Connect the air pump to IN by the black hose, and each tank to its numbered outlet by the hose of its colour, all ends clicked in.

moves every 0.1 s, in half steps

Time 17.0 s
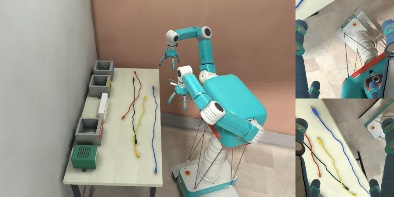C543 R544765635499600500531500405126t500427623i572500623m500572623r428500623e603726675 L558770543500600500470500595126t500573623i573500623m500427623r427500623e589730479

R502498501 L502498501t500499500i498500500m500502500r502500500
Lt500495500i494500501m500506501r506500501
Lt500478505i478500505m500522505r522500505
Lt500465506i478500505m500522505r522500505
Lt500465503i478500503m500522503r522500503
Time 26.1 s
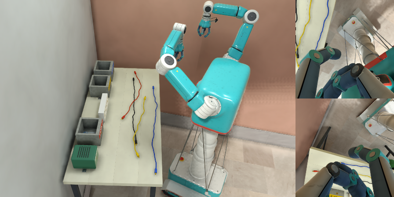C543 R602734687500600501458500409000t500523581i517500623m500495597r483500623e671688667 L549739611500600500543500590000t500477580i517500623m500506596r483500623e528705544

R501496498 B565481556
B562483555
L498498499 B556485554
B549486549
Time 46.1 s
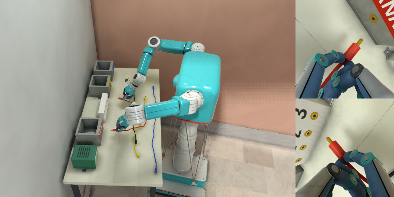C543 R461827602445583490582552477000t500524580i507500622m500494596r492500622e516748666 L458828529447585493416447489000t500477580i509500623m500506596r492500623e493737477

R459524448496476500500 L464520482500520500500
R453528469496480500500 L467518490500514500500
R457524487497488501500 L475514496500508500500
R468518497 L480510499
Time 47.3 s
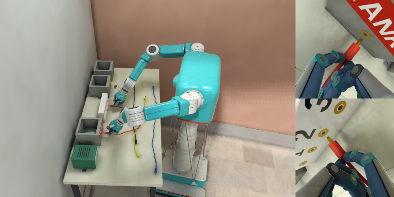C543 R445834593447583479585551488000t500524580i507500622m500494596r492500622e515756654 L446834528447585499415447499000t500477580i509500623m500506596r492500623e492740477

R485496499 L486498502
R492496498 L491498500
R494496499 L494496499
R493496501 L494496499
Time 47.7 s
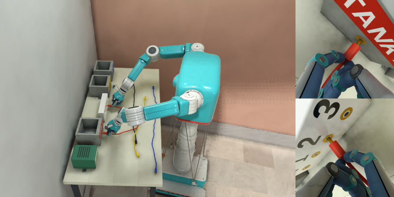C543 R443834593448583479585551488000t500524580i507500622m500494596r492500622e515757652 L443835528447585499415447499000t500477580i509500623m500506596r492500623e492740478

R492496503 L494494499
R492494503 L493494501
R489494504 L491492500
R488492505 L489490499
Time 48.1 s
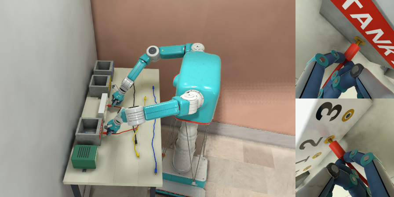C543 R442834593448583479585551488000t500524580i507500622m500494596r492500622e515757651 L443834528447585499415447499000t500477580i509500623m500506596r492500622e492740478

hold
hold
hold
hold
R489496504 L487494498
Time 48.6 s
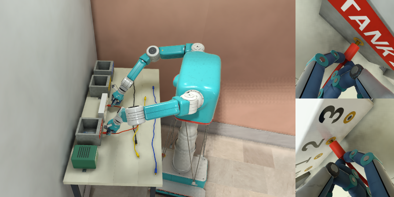C543 R442834593448583479585551488000t500524580i507500622m500494596r492500622e515757651 L443834528447585499415447499000t500477580i509500623m500506596r492500622e492740478

R485496504 L483494498
R479496505 L480496499
R474496507 L476496499
R469496509 L471496499
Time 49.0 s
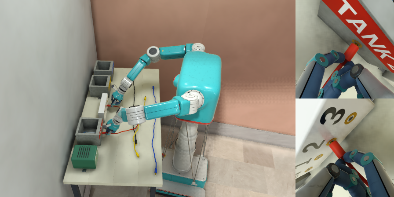C543 R441833593448583479585551488000t500524580i507500622m500494596r492500622e515758650 L441833528448585499415448499000t500477580i509500623m500506596r492500622e492740479

R471498508 L468496497
R472496511
L476498499
R472498511500502504500
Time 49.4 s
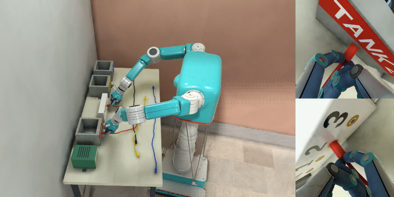C543 R440833593449583479586550489000t500524580i507500622m500494596r492500622e515759649 L440833528448585500415448499000t500477580i509500623m500506596r492500622e491740479

hold
hold
R483498507e497492496 L487498500
R493498505 L494496499
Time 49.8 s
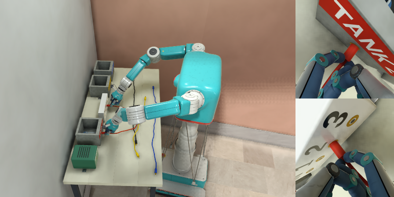C543 R440834593448583479586550488000t500524580i507500622m500494596r492500622e515758649 L440833528447585499415447499000t500477580i509500623m500506596r492500622e491740479

R501498503 L500496500e501496498
R506498501 L504496500e501496498
R506498501 L506496501e501498498
R506498501
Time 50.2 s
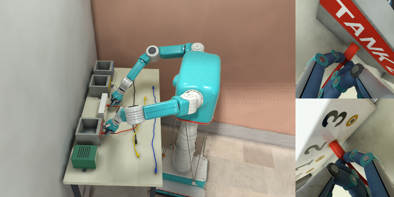C543 R441834593447582479585552488000t500524580i507500622m500494596r492500622e514756650 L441833528447585499415447499000t500477580i509500623m500506596r492500623e492739479

Lm500508487
hold
Li501500499r500500498
Li509500500r491500500
hold
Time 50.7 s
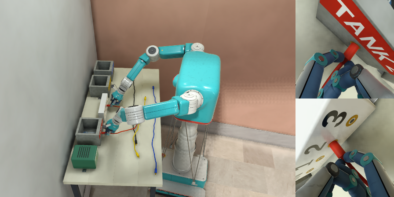C543 R441833593447582479585552488000t500524580i507500622m500494596r492500622e514756651 L441833528447585499415447499000t500477580i511500623m500506596r491500622e492739479

Li509500499r491500499
Li504500501r494500501
Li500500501r498500501
hold
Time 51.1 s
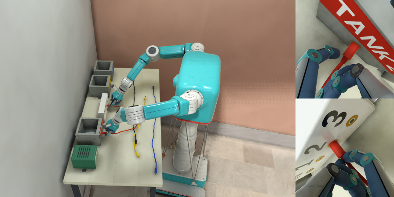C543 R441833593447582479585552488000t500524580i507500622m500494596r492500622e514756651 L441833528447585499415447499000t500477580i518500623m500506596r482500623e492739479

Lr501500501
hold
Lr501500500
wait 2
Ri509500500r491500500
hold
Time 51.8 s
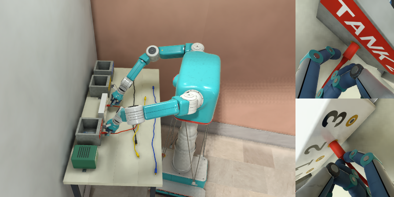C543 R441833593447582479585552488000t500524580i508500622m500494596r491500622e514756651 L441833528447585499415447499000t500477580i517500623m500506596r483500623e492739479

Ri509500500r491500500
Ri509500500r492500500
Ri504500501r497500501
Ri501500501r500500501
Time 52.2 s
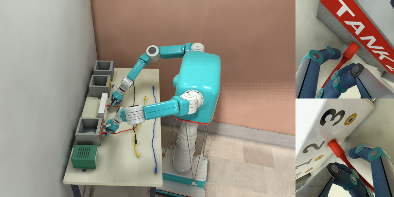C543 R441834593447582479585551488000t500524580i518500622m500494596r482500622e514756651 L441833528447585499415447499000t500477580i517500623m500506596r483500623e492739479

hold
hold
hold
R512482504 L514480498
R523468507500502500500 L528462498500498500500
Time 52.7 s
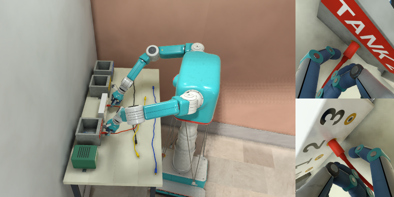C543 R442833594447582479585551488000t500524580i517500623m500494596r483500623e514755652 L442832528447585499415447499000t500477580i517500623m500506596r483500623e492738478

R530462511503510499500 L530458497500484500500
R533464510504520500500 L529466497500470500500
R534470508504528500500 L527474496500466500500
R534472508504530500500 L527476496500464500500
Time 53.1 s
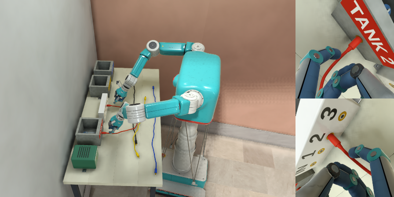C543 R448825596445583489582552477000t500524580i517500623m500494596r483500623e514748656 L448825527448585490417447484000t500477580i517500623m500506596r483500623e493734478

R536474509504530500500 L529476492500462500500
R538478510504532500500 L530480489500462500500
R539484511505532498500 L530484489499464502500
R539488511505532498500 L530486489499464502500e495494513
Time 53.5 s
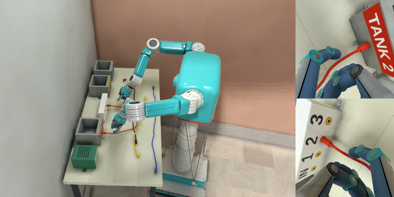C543 R456821599444583505575553460000t500524580i517500623m500494596r483500623e514744655 L455821524452584476425446461000t500477580i517500623m500506596r483500623e492733479

R540492509504532497500 L531488487500464500500e496496512
R540494509504530497500 L532492485500464500500e496500512
R540494509505530498500 L531496482500462500500
R540496509504532497500 L529496483500462500500
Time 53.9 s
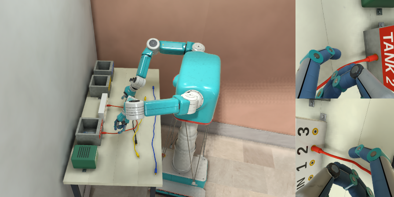C543 R465820602448583520565553445000t500524580i517500623m500494596r483500623e514743652 L461820521461584463439446441000t500477580i517500623m500506596r483500623e491733481

R540496509504532497500 L530496484500464500500
R542498510504530496500e498498481 L531496482498464499500
R542496510504530496500 L531498482498462499500
R539496511504532497500 L530498481500462500500
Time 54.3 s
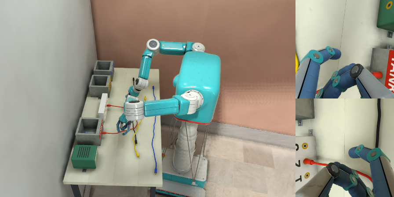C543 R474820604457584534551553433000t500524580i517500623m500494596r483500623e514742649 L468819517473584453458446427000t500477580i517500623m500506596r483500623e491734482

R539498511504532497500 L530496481500464500500
R542498510504532496500 L530496481500464500500
R542498510503532495500 L531498482500462500500
R539498511502532496500 L531498482500462500500
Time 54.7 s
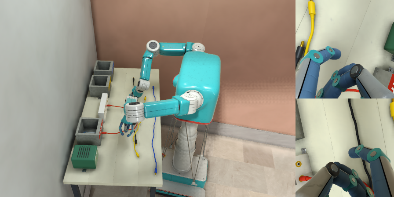C543 R483820607469584545535554423000t500524580i517500623m500494596r483500623e513744647 L475819513487584448480446418000t500477580i517500623m500506596r483500623e492735480

R539498511502530496500 L530498481500464500500
R539498511502530496500 L530500481500464500500
R540502509502532496500 L530504481498462499500
R539506511503532495500 L529506483498464499500
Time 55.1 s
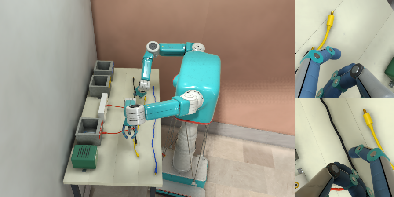C543 R492820609483584551517554418000t500524580i517500623m500494596r483500623e513747647 L482820509503584446504446416000t500477580i517500623m500506596r483500623e493737477

R537510512503530495500 L528510485500464500500e505506491
R533516510502530496500 L526516484500464500500
R528524507500532496500e502522501 L521520486500462500500
R521528504500530496500 L517526488500466500500
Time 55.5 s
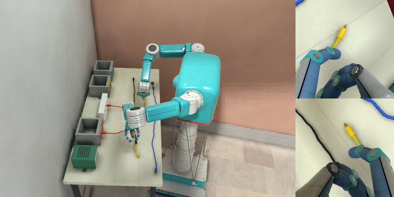C543 R499825612499584554499554416000t500524580i517500623m500494596r483500623e514751648 L487824505518584449527446420000t500477580i517500623m500506596r483500623e494739474

R514534503501518498500 L511532492500476500500
R507532504500506500500 L506534496500488500500
R502516501 L504520500
L503504499
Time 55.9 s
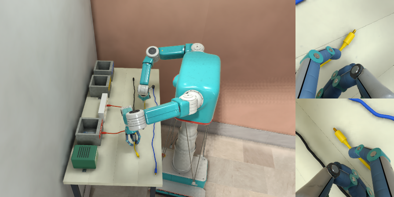C543 R501831612504584554493555416000t500524580i517500623m500494596r483500623e514756647 L489831505524584451536446424000t500477580i517500623m500506596r483500623e494743474

R501498498
hold
R502500501 L503500499
R504508509 L504508493
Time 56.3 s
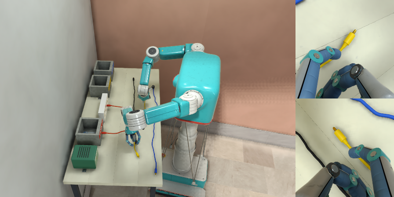C543 R501832612504584554493554416000t500524580i517500623m500494596r483500623e514756647 L489831504523584451536446424000t500477580i517500623m500506596r483500623e494743474

R506520514500498500500 L506520488500498500500
R508530520501496498500 L509530482
R506534523500496500500 L511536479500496500500
R504532522 L511534479
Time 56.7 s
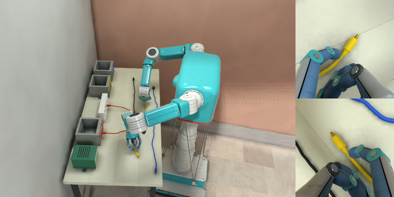C543 R502839617503584554495555416000t500524580i517500623m500494596r483500623e515760650 L491838500525584452538446425000t500477580i517500623m500506596r483500623e494747472

R505528521500498500500 L510528480
R504520513 L509520487
R503512508 L506512492
R500504504 L504504496
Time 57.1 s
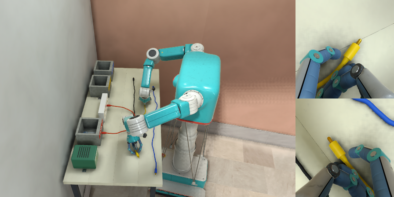C543 R502843620503584555496555416000t500524580i517500623m500494596r483500623e516762652 L492843498525584452538446425000t500477579i517500623m500506596r483500623e495750471

hold
hold
L500498500
hold
Li492500500r509500500
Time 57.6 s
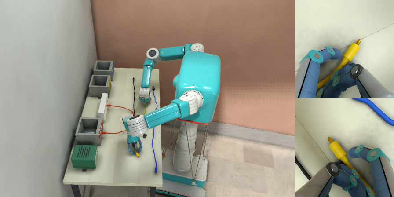C543 R502843620503584555496555416000t500524580i517500623m500494596r483500623e516763652 L492843497525584452538446425000t500477580i517500623m500506596r483500623e495750471

Li486500496r513500497
Li486500495r514500496
Li488500494r512500494
Li484500490r517500490
